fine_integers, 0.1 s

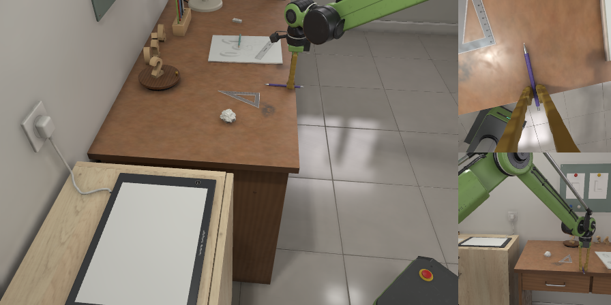R 910 8 17, 0 0 -100, 68 -73 0, 7. Camera 192 881 755, 55 -46 -70, -64 -77 0
90974,752,1718,-29212,-11530,2,707

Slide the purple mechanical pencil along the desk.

90778,588,1580,-29217,-11537,62,843
